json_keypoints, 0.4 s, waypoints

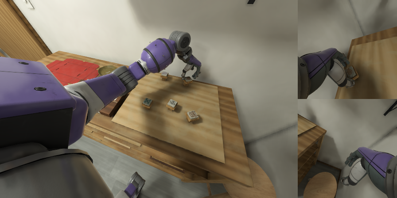R 551 -371 951, 0 0 -100, 99 17 0, 46, tips 15 16 124, 23 77 125, 6 77 125, -10 40 66. L 668 180 873, 0 0 -100, -83 56 0, 54, tips 15 -12 124, 24 -81 126, 6 -82 126, -10 -41 66. Base. Head 41 50. Camera 166 50 1230, 49 42 -77, 65 -76 0
{"right": {"points": [550.9, -370.9, 1071.2, 517.9, -376.6, 951.3, 583.2, -365.3, 951.2], "thumb": [14.7, 15.8, 124.3], "index": [23.3, 76.7, 125.4], "middle": [6.0, 77.3, 125.4], "ring": [-9.8, 40.1, 65.6]}, "left": {"points": [668.0, 179.9, 993.2, 637.0, 200.8, 873.2, 698.5, 158.9, 873.1], "thumb": [15.0, -12.3, 124.4], "index": [24.0, -81.5, 125.5], "middle": [6.4, -81.9, 125.7], "ring": [-10.0, -40.6, 65.6]}, "base": [0.0, 0.0, 0.000], "head": [0.714, 0.874]}

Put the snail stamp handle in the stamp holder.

{"right": {"points": [550.7, -370.9, 1071.5, 517.5, -376.3, 951.6, 583.4, -365.1, 951.5], "thumb": [14.9, 15.9, 124.3], "index": [23.1, 76.0, 125.4], "middle": [5.9, 76.5, 125.4], "ring": [-9.8, 40.1, 65.7]}, "left": {"points": [667.7, 180.3, 977.8, 637.0, 201.5, 857.8, 698.0, 159.0, 857.8], "thumb": [15.1, -11.9, 124.4], "index": [23.9, -81.8, 125.5], "ring": [-10.0, -40.4, 65.0]}}
